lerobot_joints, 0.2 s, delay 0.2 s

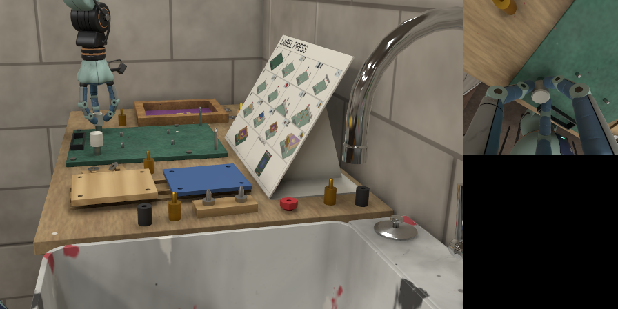R joints -61 26 114 -13 36 139, 197 395 56, 0 0 -100, 38 -92 0, 25, tips 0 -20 147, 19 1 146, -12 18 146. Torso joints 268. Base. Camera 543 -974 391, 0 95 -30, 100 0 1
{"j1.pos": -61.4, "j2.pos": 26.5, "j3.pos": 113.9, "j4.pos": -12.6, "j5.pos": 36.3, "j6.pos": 139.0, "grip.pos": 17, "thumb_x.pos": 0.0, "thumb_y.pos": -20.0, "thumb_z.pos": 146.9, "index_x.pos": 19.5, "index_y.pos": 1.3, "index_z.pos": 146.4, "middle_x.pos": -12.1, "middle_y.pos": 17.9, "middle_z.pos": 146.4, "t1.pos": 268.2, "forward.pos": 0.0, "left.pos": 0.0, "turn_left.pos": 0.0}

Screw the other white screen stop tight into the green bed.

{"j1.pos": -61.2, "j2.pos": 22.7, "j3.pos": 114.3, "j4.pos": -11.7, "j5.pos": 39.6, "j6.pos": 137.8, "grip.pos": 28, "thumb_x.pos": 0.0, "thumb_y.pos": -26.9, "thumb_z.pos": 146.7, "index_x.pos": 25.2, "index_y.pos": 12.7, "index_z.pos": 146.2, "middle_x.pos": -23.0, "middle_y.pos": 15.3, "middle_z.pos": 146.2, "t1.pos": 268.3, "forward.pos": 0.0, "left.pos": 0.0, "turn_left.pos": 0.0}
